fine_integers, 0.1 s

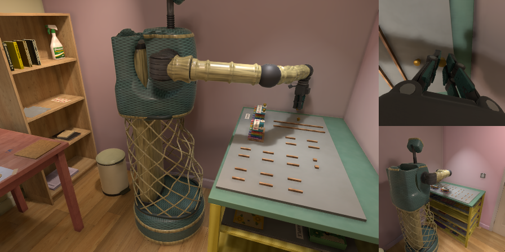R 843 247 85, 0 0 -100, 53 85 0, 16. Base. Camera 470 -1342 632, -20 88 -43, 97 23 0
84321,24726,8532,8695,30152,13,1592,0,0,0

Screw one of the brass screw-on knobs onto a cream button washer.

83991,24310,12606,8715,30166,-31,873,-2,0,-1
